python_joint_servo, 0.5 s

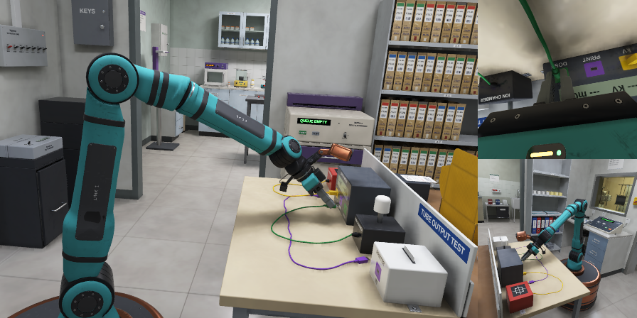R joints -25 4 114 -42 27 57, 759 245 58, 71 -1 -71, 1 100 -1, 12. Camera 512 -887 484, -5 97 -26, 100 6 5
arm.servo_j([-0.429, 0.063, 1.983, -0.737, 0.467, 0.997])
arm.gripper.move(0.012)

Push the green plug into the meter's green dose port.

arm.servo_j([-0.432, 0.086, 1.979, -0.776, 0.455, 1.046])
arm.gripper.move(0.000)
